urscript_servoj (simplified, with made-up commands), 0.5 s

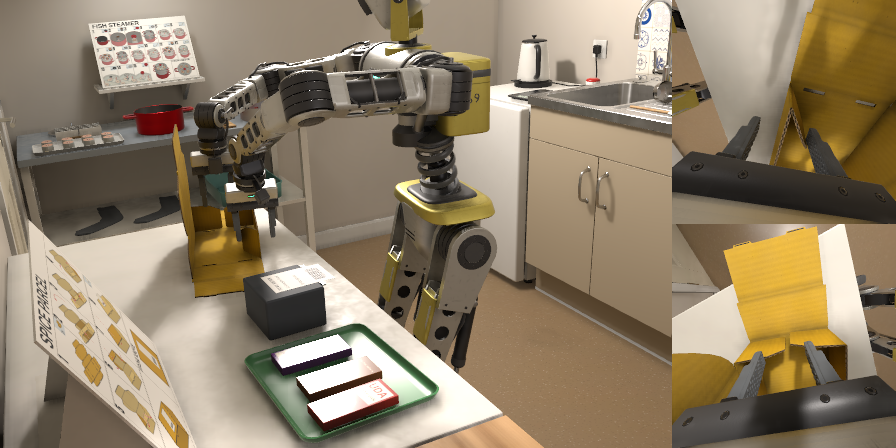R joints 79 41 -89 94 -99 84 -32, 472 -185 929, 2 0 -100, -100 7 -2, 55. L joints 96 14 -119 93 -81 53 -22, 415 -2 897, -2 -18 -98, 99 -11 0, 64. Torso joints 458. Base. Camera 612 1445 1434, -24 -91 -34, -96 28 -6
right: servoj([1.3850, 0.7220, -1.5581, 1.6472, -1.7332, 1.4583, -0.5658])
right: rq_move(127)
left: servoj([1.6729, 0.2520, -2.0706, 1.6313, -1.4105, 0.9276, -0.3878])
left: rq_move(106)
set_torso([0.458])
set_base([0.000, 0.000, 0.0000])

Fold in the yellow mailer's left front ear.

right: servoj([1.3669, 0.7099, -1.5693, 1.6158, -1.7324, 1.4479, -0.5833])
right: rq_move(125)
left: servoj([1.7120, 0.3397, -2.1129, 1.6462, -1.4147, 1.0108, -0.4587])
set_base([0.000, 0.000, -0.0004])
